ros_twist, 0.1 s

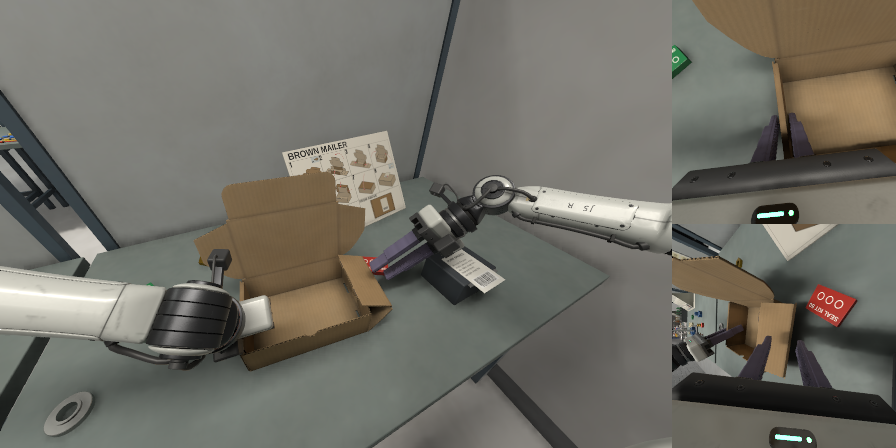R 458 -227 894, 15 70 -70, 2 -71 -71, 46. L 438 81 837, 47 1 -88, 3 -100 1, 20. Base. Camera 154 -25 1277, 77 -23 -59, -28 -96 0

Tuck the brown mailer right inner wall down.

right_twist: {linear: {x: 0.000, y: 0.000, z: 0.000}, angular: {x: 0.04, y: -0.02, z: 0.03}}
right_gripper: {position: 0.046}
left_twist: {linear: {x: 0.000, y: 0.000, z: 0.000}, angular: {x: 0.00, y: 0.00, z: 0.00}}
left_gripper: {position: 0.020}
cmd_vel: {linear: {x: 0.000, y: 0.000}, angular: {z: 0.00}}
